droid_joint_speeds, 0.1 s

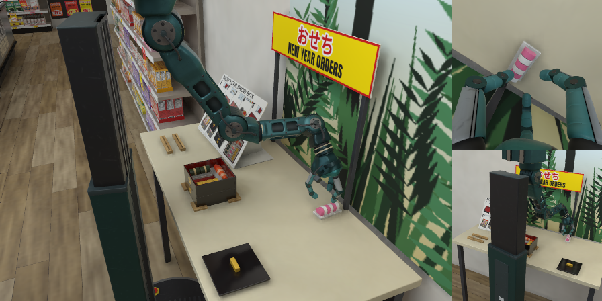R joints 0 26 66 -39 -73 -103, 571 -70 66, 10 0 -99, -34 94 -4, 52, tips 0 -34 153, 30 17 153, -30 17 153. Torso joints 830. Base. Camera 90 -1014 810, 13 86 -49, 99 -16 -2

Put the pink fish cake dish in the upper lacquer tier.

[0.05, 0.31, -0.54, 0.00, -0.07, 0.05, 0.65, 0.000, 0.000, 0.000, 0.000, 0.000, 0.000, 0.000, 0.000, 0.000, 0.000, 0.000, 0.000, 0.00]
